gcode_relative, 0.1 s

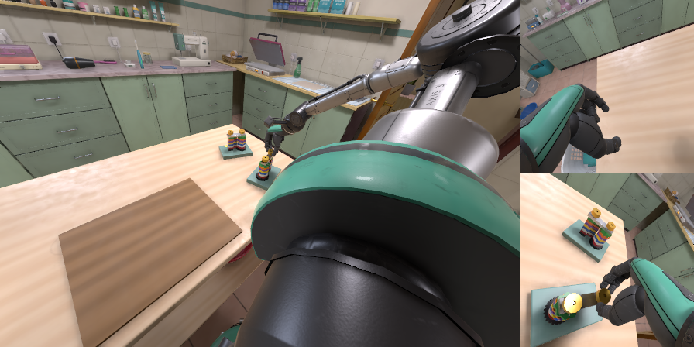R 320 -650 923, 0 0 -100, 81 -58 0, 21, tips 15 28 124, 24 65 125, 6 64 125, -10 42 56, -22 41 51. L 550 303 1000, 0 -26 -97, -100 0 0, 31, tips 15 -15 124, 15 -79 125, 6 -44 74, -10 -40 66, -21 -39 60. Base. Head -61 36. Camera 103 -76 1296, 31 -71 -63, -87 -49 12

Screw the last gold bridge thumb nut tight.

T1 G91 G1 X-0.1 Y-0.4 Z0.2 A0.3 B0.4 C5.6 S24.5
T1 M100 (thumb) -0.2 -1.8 0.5
T1 M100 (index) 0.2 1.5 0.1
T1 M100 (middle) 0.0 1.4 0.1
T2 G91 G1 X0.0 Y0.0 Z0.0 A0.0 B0.0 C0.0 S31.2
